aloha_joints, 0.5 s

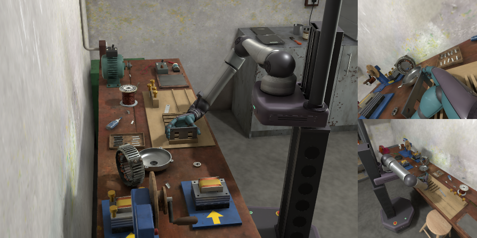R joints 72 95 39 93 32 53 -75, 434 -1 67, -19 96 -22, 97 21 10, 96, tips 15 -18 119, 21 116 117, 4 115 119, -13 114 118, -28 111 97. Torso joints 735. Base. Camera 387 1650 994, 4 -89 -46, -100 -5 2
[1.257, 1.663, 0.675, 1.615, 0.563, 0.922, -1.307, 1.00, 0.015, -0.018, 0.119, 0.021, 0.116, 0.117, 0.004, 0.115, 0.119, -0.013, 0.114, 0.118, -0.028, 0.111, 0.097, 0.735, 0.000, 0.000, 0.000]

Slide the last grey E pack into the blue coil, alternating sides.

[1.262, 1.639, 0.682, 1.631, 0.567, 0.924, -1.295, 1.00, 0.015, -0.010, 0.122, 0.021, 0.107, 0.121, 0.004, 0.112, 0.120, -0.013, 0.111, 0.120, -0.028, 0.109, 0.099, 0.736, 0.000, 0.000, 0.000]
